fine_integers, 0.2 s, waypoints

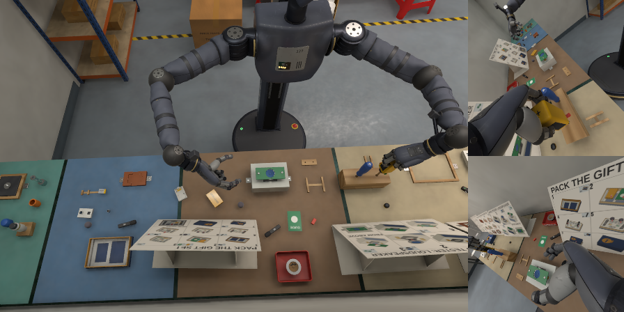R 560 -255 1052, -41 83 -38, 87 23 -44, 76, tips 15 2 124, 24 92 126, 6 92 125, -10 40 66, -22 39 59. L 543 350 1017, -2 7 -100, -7 100 7, 36, tips 11 -21 124, 23 -72 126, 6 -71 126, -10 -43 56, -22 -42 51. Base. Camera 934 -242 1961, -43 -1 -91, 4 100 -3
55983,-25459,105248,-14307,-13776,-3940,7563,1470,160,12431,2393,9216,12556,640,9231,12500,-999,4008,6583,-2153,3935,5897,54256,34999,101715,1107,-31163,-1092,3631,1050,-2057,12415,2332,-7227,12597,632,-7150,12620,-1023,-4330,5584,-2218,-4220,5064,0,0,0

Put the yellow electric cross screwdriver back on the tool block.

55948,-25495,105252,-14303,-13776,-3943,7562,1482,83,12439,2387,9188,12526,636,9201,12480,-1000,4007,6592,-2130,3938,5904,54236,35063,99799,1103,-31178,-1089,2107,1592,-5556,11171,2127,-5197,12003,550,-5277,11895,-1038,-4320,5540,-2179,-4221,5069,-1,0,-2
